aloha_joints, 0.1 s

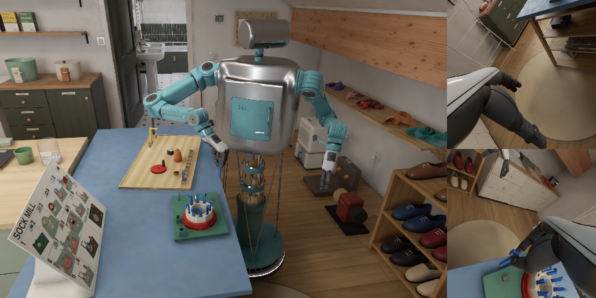R joints 60 45 -75 125 63 -57 4, 358 -65 167, 1 1 -100, 31 95 2, 0, tips 15 35 124, 16 55 126, 6 45 63. L joints -45 14 34 144 38 -73 -4, 192 365 90, -14 -3 -99, -99 -5 14, 96, tips 15 12 123, 21 -106 124, 4 -106 125. Torso joints 392. Base. Camera 1375 311 794, -84 -30 -45, -34 94 1
[-0.787, 0.247, 0.600, 2.511, 0.669, -1.274, -0.074, 1.00, 0.015, 0.012, 0.123, 0.021, -0.106, 0.124, 0.004, -0.106, 0.125, 1.049, 0.787, -1.311, 2.174, 1.092, -0.994, 0.063, 0.00, 0.015, 0.035, 0.124, 0.016, 0.055, 0.126, 0.006, 0.045, 0.063, 0.392, 0.000, 0.000, 0.000]

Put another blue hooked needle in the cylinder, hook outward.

[-0.788, 0.247, 0.601, 2.510, 0.671, -1.273, -0.075, 1.00, 0.015, 0.012, 0.123, 0.021, -0.106, 0.124, 0.004, -0.106, 0.125, 1.062, 0.659, -1.272, 2.003, 0.988, -1.028, 0.232, 0.00, 0.017, 0.046, 0.120, 0.018, 0.043, 0.121, 0.006, 0.045, 0.063, 0.392, 0.000, 0.000, 0.000]
